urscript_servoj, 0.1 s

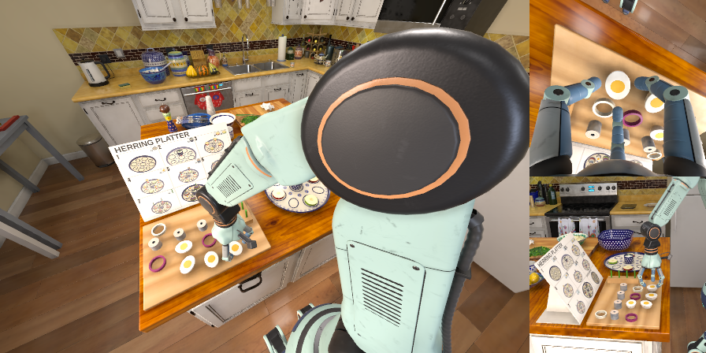R joints -23 8 127 -5 39 -57, 323 140 57, -1 -1 -100, 11 99 -1, 56, tips 0 -36 147, 31 18 147, -31 18 147. Torso joints 276. Base. Camera 45 172 616, 64 -33 -70, -47 -89 0
servoj([-0.4048, 0.1438, 2.2121, -0.0951, 0.6737, -0.9869])
rq_move(155)
set_thumb([0.000, -0.036, 0.147])
set_index([0.031, 0.018, 0.147])
set_middle([-0.031, 0.018, 0.147])
set_torso([0.276])
set_base([0.000, 0.000, 0.0000])

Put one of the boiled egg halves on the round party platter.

servoj([-0.4023, 0.1749, 2.2248, -0.1003, 0.6284, -0.9824])
rq_move(177)
set_thumb([0.000, -0.030, 0.147])
set_index([0.026, 0.015, 0.147])
set_middle([-0.024, 0.014, 0.147])
